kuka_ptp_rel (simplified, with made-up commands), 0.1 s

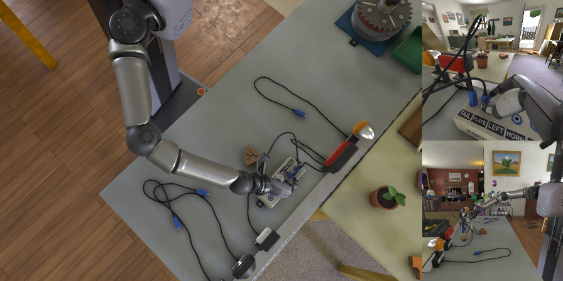R joints 76 51 80 70 -35 -15 -1, 649 -166 922, 14 75 -65, 99 -16 3, 7, tips 15 25 104, 13 50 106, 6 38 53, -8 36 47. Torso joints 812. Base. Camera 525 -453 1937, -14 23 -96, 82 57 1

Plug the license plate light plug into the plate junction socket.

PTP_REL {A1 2.68, A2 1.86, A3 -1.02, A4 2.14, A5 -1.31, A6 -1.23, A7 -0.14}
GRIP(13.5)
SET_thumb({thumb_x -0.5, thumb_y -4.9, thumb_z 0.0})
SET_index({index_x -0.4, index_y 5.3, index_z 0.0})
SET_middle({middle_x 0.0, middle_y 0.0, middle_z 1.4})
SET_ring({ring_x 0.0, ring_y -0.1, ring_z 2.0})
